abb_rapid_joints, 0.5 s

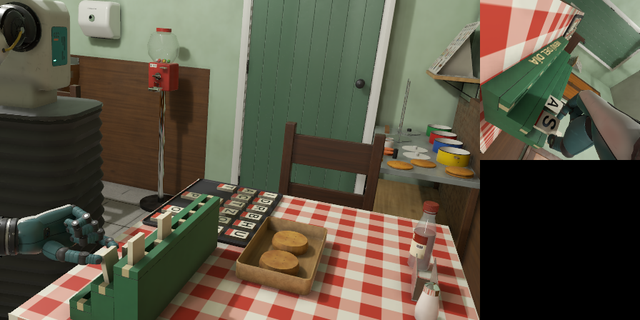R joints -1 51 46 -17 65 -28, 454 -589 129, 98 -20 -7, 21 98 0, 19, tips 17 21 124, 15 67 126, 6 45 62, -10 43 56, -22 41 51. Torso joints 340. Base. Camera 722 -1199 498, -8 95 -29, 99 10 7
MoveAbsJ [-1.0,51.4,46.2,-17.1,64.9,-27.7], vmax, fine, tool0;
g_MoveTo 19.4;
Set_thumb [16.8,21.5,124.4];
Set_index [15.4,66.7,125.6];
Set_middle [6.4,45.1,62.5];
Set_ring [-9.9,43.0,55.7];
Set_little [-21.8,41.4,51.2];
Set_torso [340.0];
Set_base [0.0,0.0,0.0];

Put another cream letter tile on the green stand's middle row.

MoveAbsJ [1.5,50.1,43.0,-19.4,66.6,-27.7], vmax, fine, tool0;
g_MoveTo 4.4;
Set_thumb [17.0,40.5,120.4];
Set_index [17.2,49.7,120.5];
Set_middle [6.4,45.1,62.4];
Set_ring [-10.0,43.3,55.3];
Set_little [-21.2,40.6,51.9];
Set_base [0.1,0.1,0.0];
